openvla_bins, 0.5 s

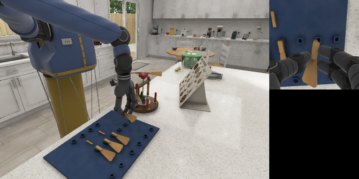R -45 113 765, 1 89 45, 62 -36 70, 10, tips 0 -17 177, 15 16 178, -15 16 178. Base. Camera 530, 0 -91 -42

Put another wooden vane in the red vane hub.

143 77 152 127 193 157 0 128 128 128 128 128 128 128 128 128 128 128 128
